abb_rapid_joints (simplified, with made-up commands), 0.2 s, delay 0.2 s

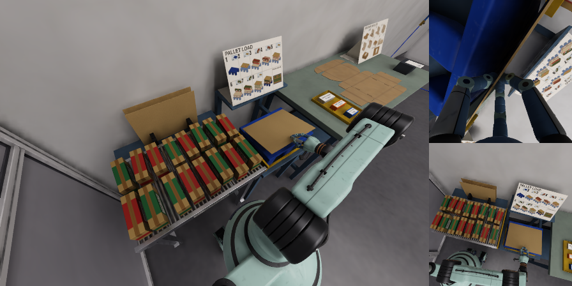R joints 83 71 87 89 70 -157, 253 -525 22, 91 0 -41, 41 0 91, 0, tips 0 -14 146, 5 1 146, -5 1 146. Torso joints 306. Base. Head -31 55. Camera 31 173 748, 49 -30 -82, -52 -85 0
MoveAbsJ [83.4,71.5,87.0,89.0,70.5,-157.4], v10, fine, tool0;
g_MoveTo 0.0;
Set_thumb [0.0,-13.7,145.6];
Set_index [4.7,1.5,146.0];
Set_middle [-4.8,1.4,146.1];
Set_torso [305.9];
Set_base [0.0,0.0,0.0];
Set_head [-31.3,54.9];

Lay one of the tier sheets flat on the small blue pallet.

MoveAbsJ [83.2,74.1,85.3,89.6,69.5,-158.4], v60, fine, tool0;
g_MoveTo 28.1;
Set_thumb [0.0,8.5,131.5];
Set_index [-25.2,-14.1,119.5];
Set_middle [25.2,-14.2,119.6];
Set_base [-0.1,-0.1,0.0];
